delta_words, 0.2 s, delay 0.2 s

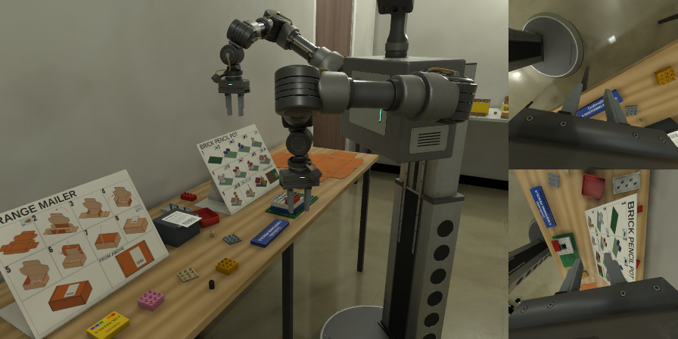R -78 252 1416, 1 100 0, -86 1 50, 39. L 122 481 1048, 0 100 0, -97 0 -22, 39. Base. Camera 633, -1 32 95, 100 3 0

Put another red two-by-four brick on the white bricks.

R left 43 down 37 away 90 cw 5 L right 0 B500500500
